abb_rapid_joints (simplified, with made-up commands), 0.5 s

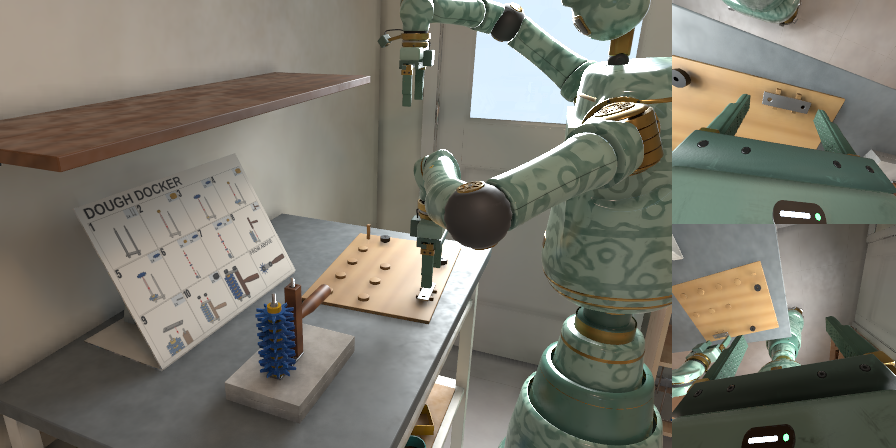R joints 134 23 -107 81 -95 116 -165, 495 -120 361, 0 0 -100, 0 -100 0, 110. L joints 76 55 -85 128 107 -107 109, 362 214 61, 0 1 -100, -2 100 1, 90. Torso joints 341. Base. Camera 179 1216 552, 34 -87 -36, -93 -36 -1
T_ROB_R: MoveAbsJ [133.6,22.8,-107.3,80.5,-95.2,115.7,-164.7], v10, fine, tool0;
T_ROB_R: g_MoveTo 110.0;
T_ROB_L: MoveAbsJ [75.5,54.7,-84.9,128.3,107.0,-107.3,108.8], v10, fine, tool0;
T_ROB_L: g_MoveTo 89.8;
Set_torso [340.5];
Set_base [0.0,0.0,0.0];

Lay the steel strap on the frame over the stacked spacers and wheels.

T_ROB_L: MoveAbsJ [70.7,54.4,-85.2,125.1,100.7,-103.7,103.7], v80, fine, tool0;
T_ROB_L: g_MoveTo 89.3;
